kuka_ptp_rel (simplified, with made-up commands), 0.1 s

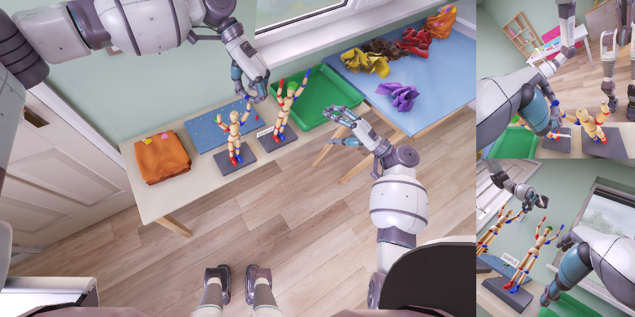R joints 9 20 21 88 116 -70 -89, 591 -353 895, 56 66 -50, 33 38 87, 119, tips 21 -14 152, 30 130 154, 6 130 154. L joints 93 32 -89 94 125 -73 -72, 564 -35 1064, -12 -7 -99, 61 78 -13, 0, tips 25 -41 133, 28 -67 135, 8 -55 80. Torso joints 548. Base. Camera 121 1 1508, 47 0 -88, 1 -100 0

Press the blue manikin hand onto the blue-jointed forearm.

L: PTP_REL {A1 0.62, A2 -0.46, A3 -0.30, A4 0.16, A5 -0.84, A6 -0.71, A7 -1.13}
